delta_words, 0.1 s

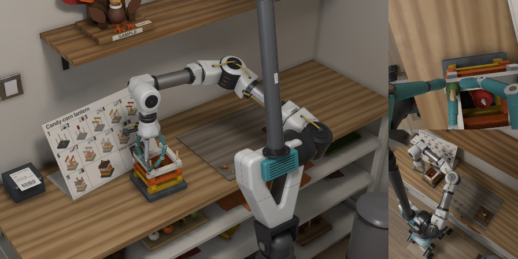R -161 1334 1700, 0 100 0, 12 0 99, 24, tips 0 -19 199, 15 9 199, -16 9 199. Base. Camera 1482, 0 57 82, 100 0 0

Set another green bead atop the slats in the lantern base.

R right 0 tipaway 0 open 5t500498501i502502500m499502500 B500500500
